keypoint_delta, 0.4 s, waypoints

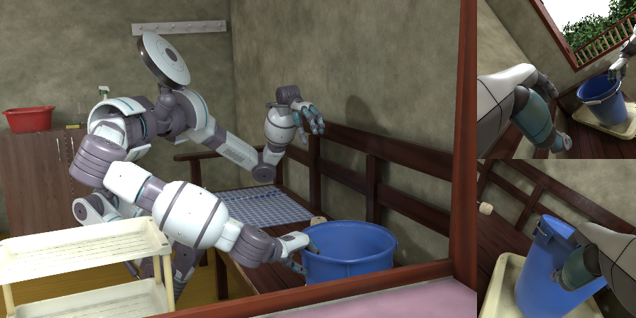R 154 605 1214, 37 88 31, 71 -48 52, 0, tips 21 52 151, 29 75 153, 5 66 153. L 254 317 1730, 19 86 -47, -32 50 80, 85, tips 21 -5 153, 30 -110 155, 6 -111 155. Camera 817, -1 22 97, 100 6 0

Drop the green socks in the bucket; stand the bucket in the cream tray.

R499485501504499501503499501t499531484i500492497m502479486 L501500500498503503501498495t500500500i500500500m500500500
